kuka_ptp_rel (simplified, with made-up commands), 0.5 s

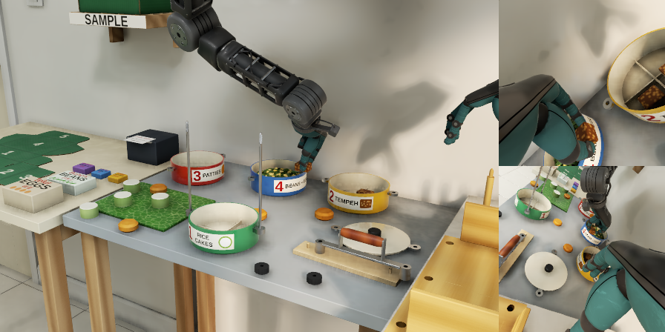R joints -4 76 -34 122 93 -48 -69, 299 -259 1001, 0 0 -100, 0 100 0, 96, tips 15 -12 123, 21 106 124, 4 106 125, -13 107 122. L joints 29 34 -97 106 -11 -96 102, 308 153 863, 0 29 -96, -96 -26 -8, 11, tips 15 -29 124, 15 -67 125, 7 -44 69, -10 -41 60. Torso joints 566. Base. Camera -697 -626 1294, 68 66 -33, 70 -72 0

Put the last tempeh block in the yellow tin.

R: PTP_REL {A1 -0.01, A2 0.13, A3 0.06, A4 0.15, A5 0.06, A6 0.01, A7 0.10}
L: PTP_REL {A1 5.50, A2 -12.12, A3 4.10, A4 -15.92, A5 5.62, A6 6.01, A7 -6.37}
L: GRIP(0.0)
SET_torso({t1 -1.0})
